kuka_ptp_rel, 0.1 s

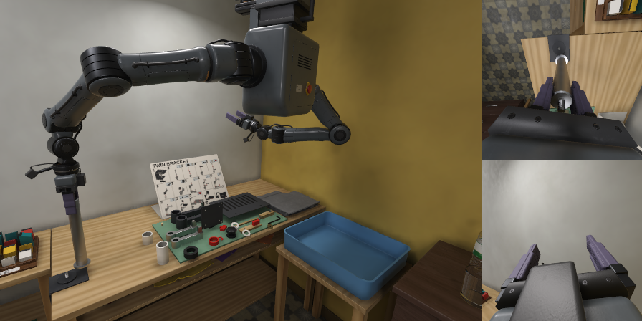R joints -44 20 -10 138 19 20 3, 376 -237 1286, 92 8 39, 6 -100 6, 94. L joints 78 65 -108 69 -61 5 -27, 460 564 1018, 1 1 -100, 83 -55 0, 35. Torso joints 718. Base. Camera -407 881 1394, 53 -81 -26, -83 -55 2

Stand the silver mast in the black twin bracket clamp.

R: PTP_REL {A1 -0.01, A2 0.03, A3 0.06, A4 0.01, A5 0.00, A6 -0.01, A7 0.04}
L: PTP_REL {A1 -0.10, A2 0.08, A3 0.09, A4 -0.16, A5 0.10, A6 -0.09, A7 0.47}
L: GRIP(0.0)
